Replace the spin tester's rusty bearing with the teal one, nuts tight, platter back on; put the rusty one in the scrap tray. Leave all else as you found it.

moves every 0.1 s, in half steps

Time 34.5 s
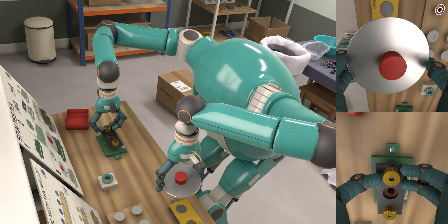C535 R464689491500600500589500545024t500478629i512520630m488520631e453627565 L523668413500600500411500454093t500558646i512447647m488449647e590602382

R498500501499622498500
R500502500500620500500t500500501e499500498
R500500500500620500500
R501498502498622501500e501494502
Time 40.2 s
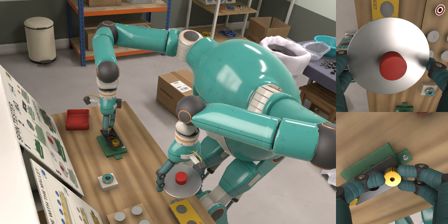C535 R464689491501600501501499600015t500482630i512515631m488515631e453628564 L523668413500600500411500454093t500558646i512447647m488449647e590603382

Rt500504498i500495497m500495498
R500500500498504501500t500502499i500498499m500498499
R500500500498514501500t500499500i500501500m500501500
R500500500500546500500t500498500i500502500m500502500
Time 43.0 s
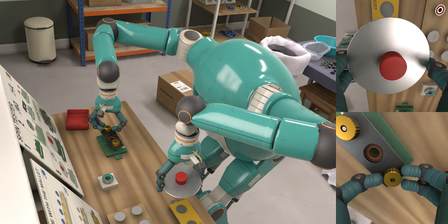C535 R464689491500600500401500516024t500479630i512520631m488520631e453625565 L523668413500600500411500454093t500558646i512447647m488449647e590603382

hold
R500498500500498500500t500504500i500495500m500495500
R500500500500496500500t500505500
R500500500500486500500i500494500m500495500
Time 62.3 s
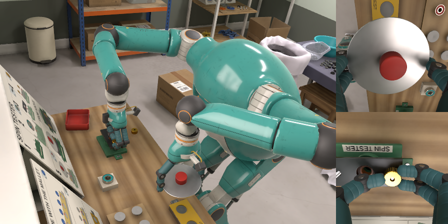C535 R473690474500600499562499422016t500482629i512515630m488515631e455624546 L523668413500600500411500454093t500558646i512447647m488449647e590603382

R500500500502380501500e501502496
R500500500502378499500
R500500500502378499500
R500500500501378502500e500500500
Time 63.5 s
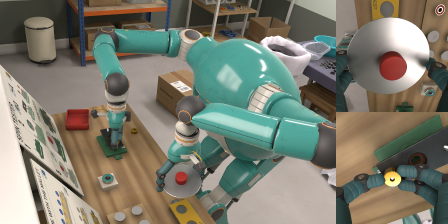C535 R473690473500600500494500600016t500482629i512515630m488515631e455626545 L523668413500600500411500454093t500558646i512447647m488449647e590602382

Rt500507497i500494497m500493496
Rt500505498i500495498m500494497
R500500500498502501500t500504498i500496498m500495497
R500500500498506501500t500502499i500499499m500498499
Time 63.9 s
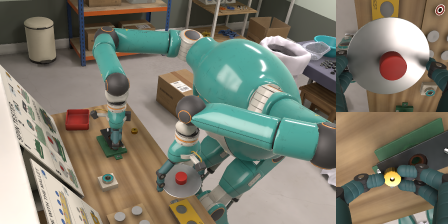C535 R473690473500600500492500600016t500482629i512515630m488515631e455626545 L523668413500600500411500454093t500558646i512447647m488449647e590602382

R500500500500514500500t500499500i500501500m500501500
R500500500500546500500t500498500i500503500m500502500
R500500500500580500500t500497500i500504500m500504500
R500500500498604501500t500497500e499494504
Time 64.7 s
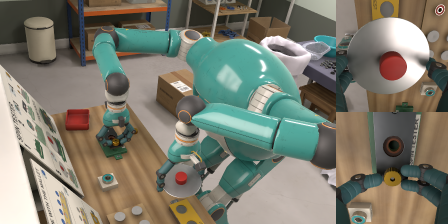C535 R473690473500600500590500543025t500478629i512520630m488520631e455625545 L523668413500600500411500454093t500558646i512447647m488449647e590602382

R499500502498620501500t500501500
R501502502500622500500e500494500
R501500502499620498500
R500498500499622498500
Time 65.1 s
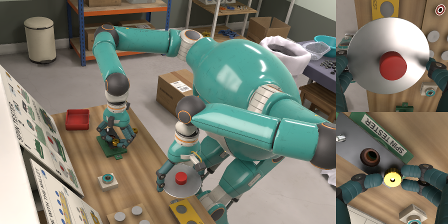C535 R473690474500600500590500457024t500479629i512520631m488520631e455624546 L523668413500600500411500454093t500558646i512447647m488449647e590603382

R502498499500620500500e501492498
R502500499500620500500
R502500499498622501500
R501502502498620499500e501492502
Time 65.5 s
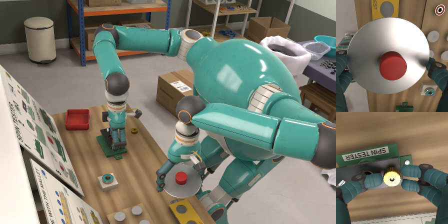C535 R473690473500600500523500403024t500479629i512520631m488520631e455623545 L523668413500600500411500454093t500558646i512447647m488449647e590603382

R501500502498622499500
R500498500500620500500
R501500498500620500500
R501500498498620501500e501490498
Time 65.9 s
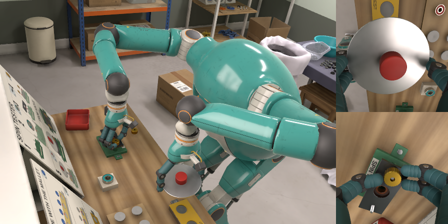C535 R473690473500600500438500421024t500479629i512520631m488520631e455622545 L523668413500600500411500454093t500558646i512447647m488449647e590602382

R500500500498620501500
R500498500499622498500
R500500500499622498500e501494498
R500500500500622500500
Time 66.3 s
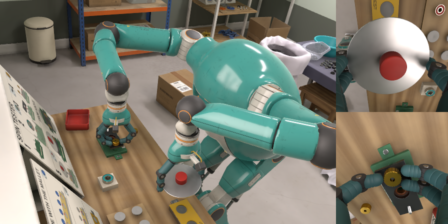C535 R473690473500600500400500499024t500479629i512520631m488520631e455621545 L523668413500600500411500454093t500558646i512447647m488449647e590602382

R500500500498622501500
R500500500498620501500e501490502
R500500500500612500500
R500500500500570500500
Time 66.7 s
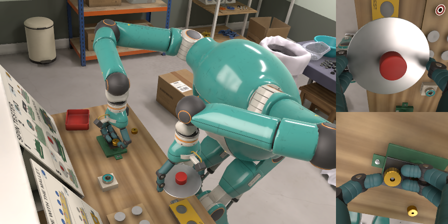C535 R473690473500600500435500576024t500479629i512520631m488520631e455619545 L523668413500600500411500454093t500558646i512447647m488449647e590603382

R500500500500526500500
hold
hold
R500500500500496500500t500504500i500496500m500496500
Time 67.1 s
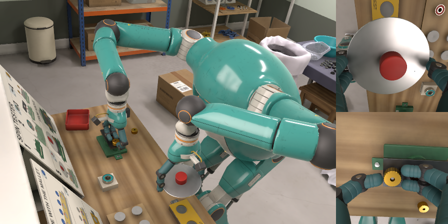C535 R473690473500600500444500583024t500479629i512520631m488520631e455619545 L523668413500600500411500454093t500558646i512447647m488449647e590603382

R500500500500486500500t500505500i500495500m500495500
R500500500500454500500m500495500
R500500500500420500500t500498500i500495500m500495500e500500500
R501500502500394500500i500495500m500499500
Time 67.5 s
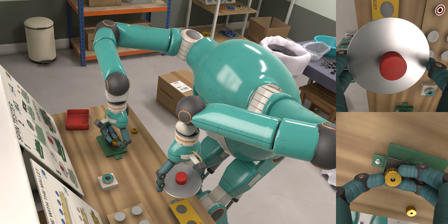C535 R473690473500600500421500561017t500482630i512516631m488516631e455619545 L523668413500600500411500454093t500558646i512447647m488449647e590603382

R501500502500384500500t500501499i500499499m500498499
R502500499500380500500t500506497i500497498m500497498e499506502
R502500499502380501500t500510495i500495496m500494497
R502500499501380502500i500494496
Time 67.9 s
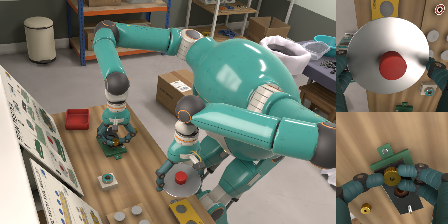C535 R473690474500600500402500478016t500482629i512515631m488516631e455621545 L523668413500600500411500454093t500558646i512447647m488449647e590603382

R500500500500378500500t500509495i500492496m500492496e499508502
R500500500502378499500t500509496
R500500500502380499500
R500500500502380499500e500500500
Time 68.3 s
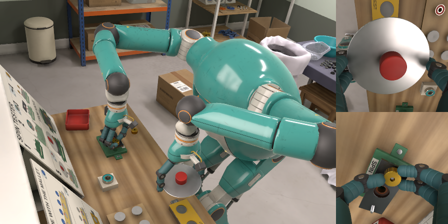C535 R473690474500600500456500410016t500482629i512515630m488516631e455623545 L523668413500600500411500454093t500558646i512447647m488449647e590602382

R500500500500380500500
R500500500501378502500
R500500500502378501500
R500500500502378501500e499506498
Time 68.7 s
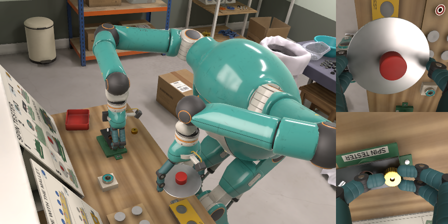C535 R473690474500600500543500410016t500482629i512515630m488516631e455624546 L523668413500600500411500454093t500558646i512447647m488449647e590602382

R500500500502380499500
R500500500502380499500e500500500
R500500500502378501500
R500500500501380502500
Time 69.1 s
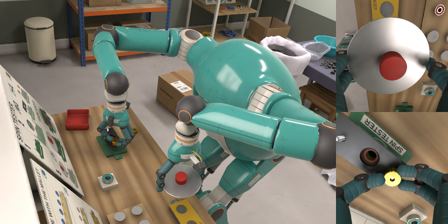C535 R473690473500600500597500477016t500482629i512515630m488516631e455624545 L523668413500600500411500454093t500558646i512447647m488449647e590602382

R500500500500380500500
R500500500501380502500e500498500
R500500500501380502500
R500500500501378502500
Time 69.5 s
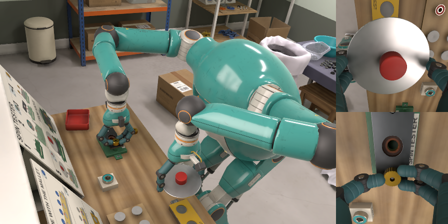C535 R473690473500600500579500561016t500482629i512515631m488515631e455625545 L523668413500600500411500454093t500558646i512447647m488449647e590603382

R500500500501378502500
R500500500501378502500e500500500
R500500500500388500500
R500500500500428500500
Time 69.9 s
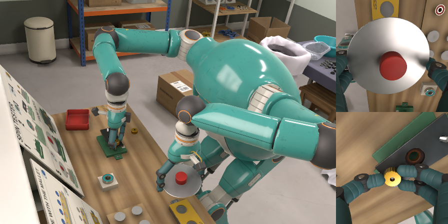C535 R473690473500600500504500600016t500482629i512515631m488515631e455626545 L523668413500600500411500454093t500558646i512447647m488449647e590603382

R500500500500472500500
Rt500507497i500493497m500493497
Rt500506497i500494497m500494497
R500500500498502501500t500504498i500496498m500496498
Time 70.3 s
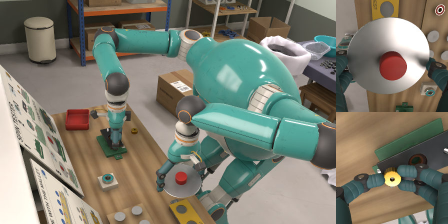C535 R473689473500600500492500600016t500482629i512515631m488516631e455626545 L523668413500600500411500454093t500558646i512447647m488449647e590603382

R500500500498506501500t500502499i500498499m500498499
R500500500500514500500t500499500i500501500m500501500
R500500500500546500500t500498500i500502500m500502500
R500500500500580500500t500497500i500504500m500504500e500496500
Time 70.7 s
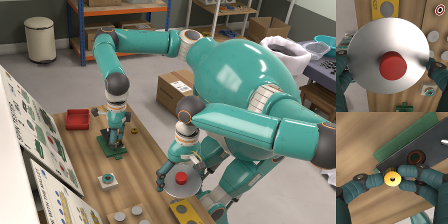C535 R473690473500600500516500599019t500481629i512516631m488517631e455627545 L523668413500600500411500454093t500558646i512447647m488449647e590603382

R500500500500604500500t500497500
R500500500498616501500i500503500e501492498
R500500500498620501500
R498500501498622499500m500501500
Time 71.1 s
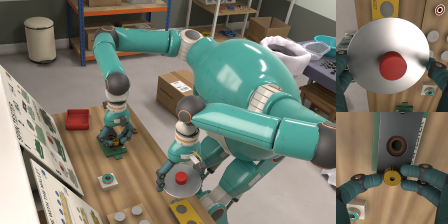C535 R473689473500600500584500554024t500478629i512520631m488520631e455625545 L523668413500600500411500454093t500558646i512447647m488449647e590602382

R499500502499622498500i500501500e499494504
R501500502499622498500
R500500500500620500500t500501500
R500500500500620500500e501492498
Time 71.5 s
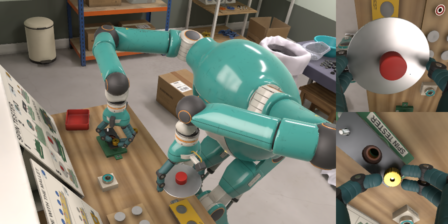C535 R473690473500600500594500467025t500478629i512520631m488520631e455625545 L523668413500600500411500454093t500558646i512447647m488449647e590603382

R500500500500620500500
R502498499498620501500
R502500501498622499500e501494502
R501500502498622499500
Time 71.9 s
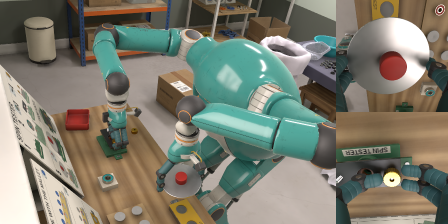C535 R473689474500600500533500406024t500479629i512520631m488520631e455623545 L523668413500600500411500454093t500558646i512447647m488449647e590602382

R500500500500622500500
R502502499500620500500e501498496
R500500500500620500500
R501498502498620499500e501492502
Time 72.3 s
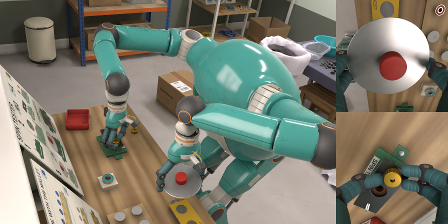C535 R473690474500600500448500415024t500479629i512520631m488520631e455623545 L523668413500600500411500454093t500558646i512447647m488449647e590603382

R500498500498622501500
R500500500498622501500e501492498
R502502499499622498500
R502500499499620498500e501490502
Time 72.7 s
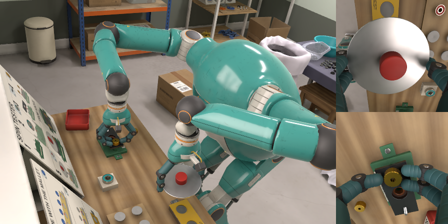C535 R473690474500600500401501488024t500479629i512520631m488520631e455621545 L523668413500600500411500454093t500558646i512447647m488449647e590603382

R499498498498620501500
R499498498498622501500
R500500500500620500500e501494498
R500502500500612500500
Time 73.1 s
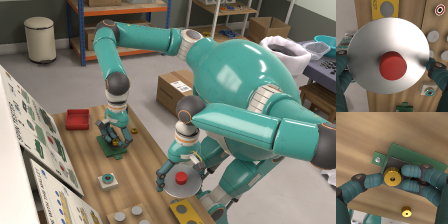C535 R473689473500600500428500569024t500479629i512520631m488520631e455619545 L523668413500600500411500454093t500558646i512447647m488449647e590603382

R500500500500572500500
R500500500
R500500500500504500500
R500500500
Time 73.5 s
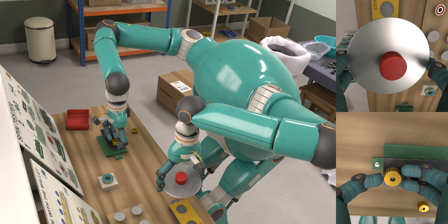C535 R473690473500600500444500583024t500479629i512520631m488520631e455619545 L523668413500600500411500454093t500558646i512447647m488449647e590603382

hold
Rt500504500i500496500m500496500
R500500500500496500500t500505500i500495500m500495500
R500500500500488500500i500495500m500495500
R500500500500454500500t500499500i500495500m500495500e501494502
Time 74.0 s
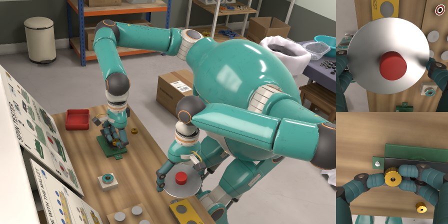C535 R473690473500600500438500578017t500482630i512516631m488516631e455619545 L523668413500600500411500454093t500558646i512447647m488449647e590603382

R500500500500418500500i500500499m500495500
R500500500500396500500t500502498i500498498m500498498
R500500500500386500500t500506496i500496497m500496497
R499500498500378500500t500509495i500493496m500495496e499504502
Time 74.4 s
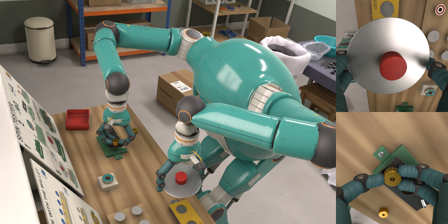C535 R473690474500600500401500512016t500482629i512516630m488515630e455620545 L523668413500600500411500454093t500558646i512447647m488449647e590602382

R500498500500380500500i500493497
R502498499500378500500t500509496m500493497
R502498499502378499500i500493497
R502498499502378501500e501502496
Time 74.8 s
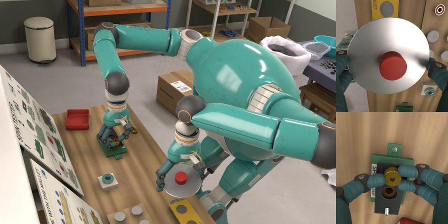C535 R473690474500600500429500429015t500483629i512516630m488515631e455622545 L523668413500600500411500454093t500558646i512447647m488449647e590603382

R500498500500378500500t500508496i500492497
R500498500500380500500
R502500499502378499500e499506498
R502500499502378501500
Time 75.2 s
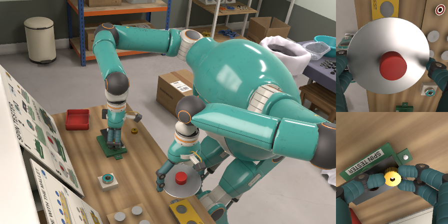C535 R473689474500600500511500401015t500483629i512516630m488515631e455623546 L523668413500600500411500454093t500558646i512447647m488449647e590603382

R502500499502378501500
R502500499502380501500e501504496
R500500500502380499500
R500500500502380499500e500500500
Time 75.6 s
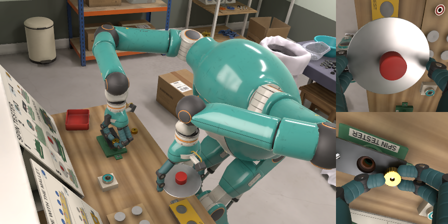C535 R473689473501600500584499446015t500483629i512516630m488515631e455624546 L523668413500600500411500454093t500558646i512447647m488449647e590602382

R500500500501378502500
R500500500501378502500
R500500500501378502500e500502500
R500500500502380501500
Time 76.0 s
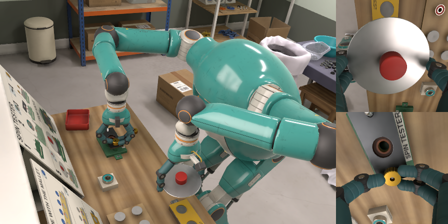C535 R473689473500600500595500532015t500482629i512516631m488515631e455625546 L523668413500600500411500454093t500558646i512447647m488449647e590603382

R500500500502380501500
R500500500501378502500e500502500
R500500500500380500500
R500500500500380500500
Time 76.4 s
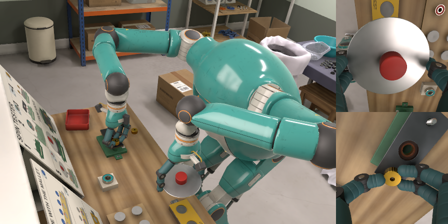C535 R473689473501600501534499594015t500483629i512516631m488515631e455626545 L523668413500600500411500454093t500558646i512447647m488449647e590602382

R500500500500386500500e500502500
R500500500498430501500
R500500500498474501500
hold
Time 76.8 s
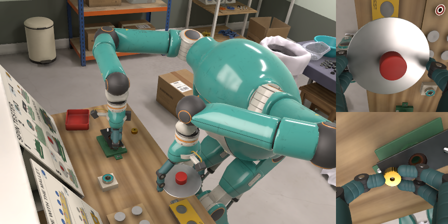C535 R473689473500600500492500600015t500483629i512516631m488515631e455626545 L523668413500600500411500454093t500558646i512447647m488449647e590602382

hold
R498500501500504500500t500504498i500496499m500496498
R498500501500514500500t500499500i500499500m500499500
R498500501498546501500t500498500i500502500m500502500
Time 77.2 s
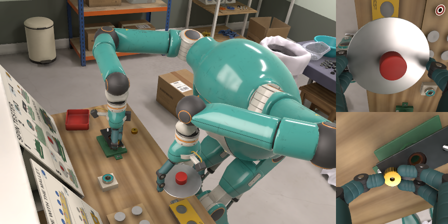C535 R473689473500600500500500600016t500481629i512515631m488515631e455626545 L523668413500600500411500454093t500558646i512447647m488449647e590602382

R500500500498580501500t500497500i500503500m500503500
R500500500500604500500t500497500i500505500m500504500e500494500
R500500500499614498500
R498500501498620501500t500498500
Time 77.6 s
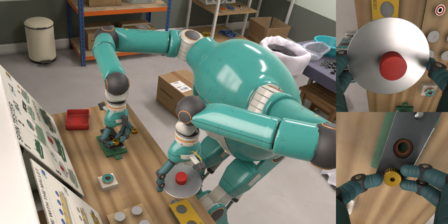C535 R473689473500600500570500571024t500478629i512520631m488519631e455626545 L523668413500600500411500454093t500558646i512447647m488449647e590603382

R500500500500620500500t500499500m500502500e500496500
R500500500499622498500t500501500
R500500500498620499500t500501500e501492502
R501500502500620500500
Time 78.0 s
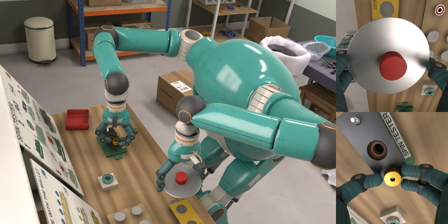C535 R473689473500600500599500490024t500479629i512520631m488520631e455625546 L523668413500600500411500454093t500558646i512447647m488449647e590603382

R501500502500618500500
R502500501500620500500e500496500
R500498500498620501500
R500498500498622499500e501490502
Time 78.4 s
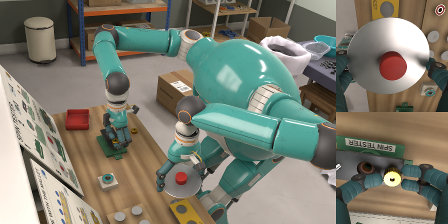C535 R473689473500600500554500416024t500479629i512520631m488520631e455624545 L523668413500600500411500454093t500558646i512447647m488449647e590603382

R500500500498618499500
R500500500500618500500
R502502501500620500500e501492498
R502500499499620498500
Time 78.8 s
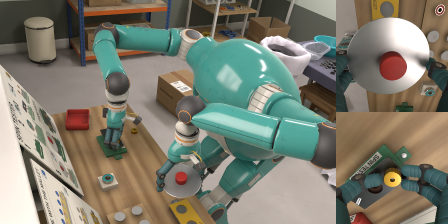C535 R473689474500600500469500405024t500479629i512520631m488520631e455622545 L523668413500600500411500454093t500558646i512447647m488449647e590602382

R500500500498620499500
R500500500498620501500e500496500
R500498500500620500500
R502500499499620498500e501492498
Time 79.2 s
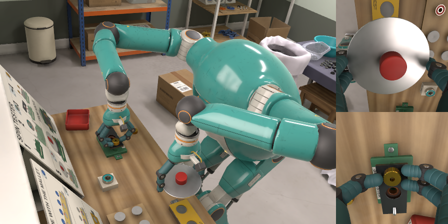C535 R473689474500600500407500464024t500479629i512520631m488520631e455621545 L523668413500600500411500454093t500558646i512447647m488449647e590603382

R502500499498612501500
R500500500500572500500
R500500500500526500500
R500500500500504500500
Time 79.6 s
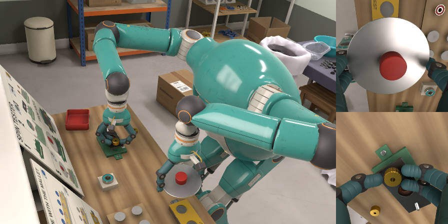C535 R473689473500600500400500506024t500479629i512520631m488520631e455621545 L523668413500600500411500454093t500558646i512447647m488449647e590603382

hold
Rt500504500i500495499m500495499
R500500500500496500500t500505500m500494499
R500500500500486500500i500495500
R500500500500454500500t500499500i500495500m500495500
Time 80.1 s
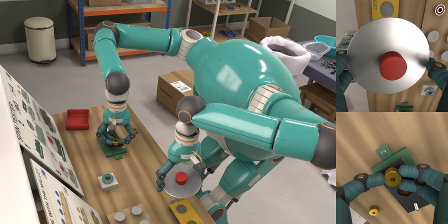C535 R473689473500600500400500502017t500482630i512516630m488516631e455621545 L523668413500600500411500454093t500558646i512447647m488449647e590603382

R500500500500420500500i500495500m500501500e500502500
R500500500500396500500t500501499i500499499m500498499
R500500500500386500500t500506497i500498498m500497498
R501502502502380501500t500509496i500496497m500493497e499504502
